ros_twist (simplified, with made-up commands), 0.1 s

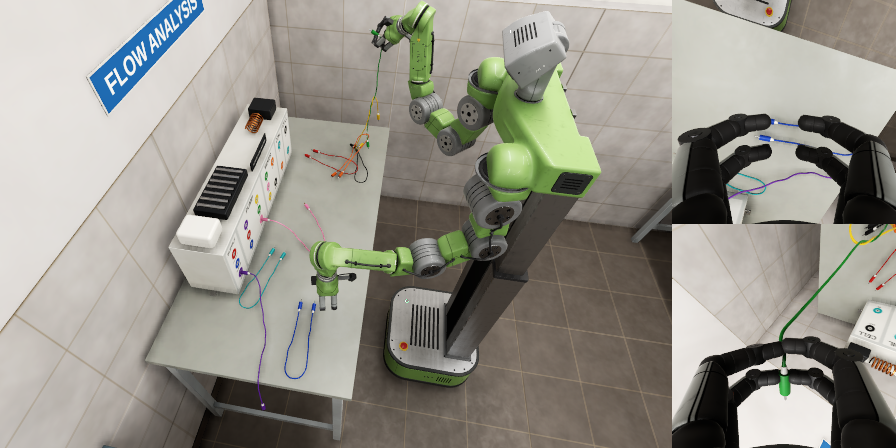R 450 -584 586, 57 -58 -58, 20 79 -58, 0, tips 15 -5 131, 18 5 132, -18 11 129, -18 -11 129. L 486 314 138, 0 0 -100, -24 97 0, 26, tips 18 21 130, 18 -21 131, -18 -21 131, -18 21 130. Base. Camera 356 909 1284, 11 -62 -78, -98 -17 0

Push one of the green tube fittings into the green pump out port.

right_twist: {linear: {x: 0.041, y: 0.031, z: 0.117}, angular: {x: -0.01, y: -0.15, z: 0.02}}
right_gripper: {position: 0.000}
right_thumb: {thumb_x: 0.000, thumb_y: 0.000, thumb_z: 0.000}
right_index: {index_x: 0.000, index_y: 0.000, index_z: 0.000}
right_middle: {middle_x: 0.000, middle_y: 0.000, middle_z: 0.000}
right_ring: {ring_x: 0.000, ring_y: 0.000, ring_z: 0.000}
left_twist: {linear: {x: 0.000, y: 0.000, z: 0.000}, angular: {x: 0.00, y: 0.00, z: 0.00}}
left_gripper: {position: 0.026}
left_thumb: {thumb_x: 0.000, thumb_y: 0.000, thumb_z: 0.000}
left_index: {index_x: 0.000, index_y: 0.000, index_z: 0.000}
left_middle: {middle_x: 0.000, middle_y: 0.000, middle_z: 0.000}
left_ring: {ring_x: 0.000, ring_y: 0.000, ring_z: 0.000}
cmd_vel: {linear: {x: 0.000, y: 0.000}, angular: {z: 0.00}}
